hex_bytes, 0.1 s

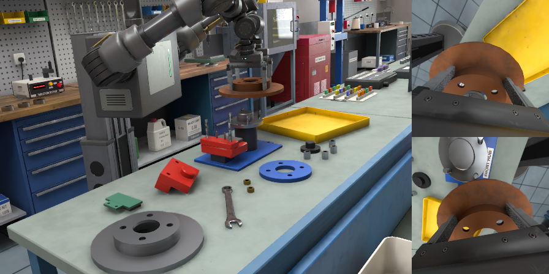R 132 255 1454, 2 99 10, -95 -1 31, 110. L 164 252 1557, -5 99 -11, 96 1 -29, 110. Base. Camera 459, -2 29 96, 100 7 0

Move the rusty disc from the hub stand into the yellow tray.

80080080080080080001080080080080080080000F805800813
